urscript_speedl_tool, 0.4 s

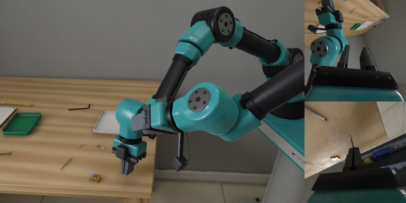R -83 621 601, -12 96 -24, 85 -2 -53, 2. L -26 381 512, -72 54 44, -69 -54 -48, 30. Camera 664, 0 52 85, 100 1 0

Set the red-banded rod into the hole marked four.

speedl(in_tool([-0.026, -0.024, -0.083, -0.23, -0.11, 0.93]), a=5) # right
rq_move(255) # right
speedl(in_tool([0.000, 0.000, 0.000, 0.00, 0.00, 0.00]), a=5) # left
rq_move(173) # left
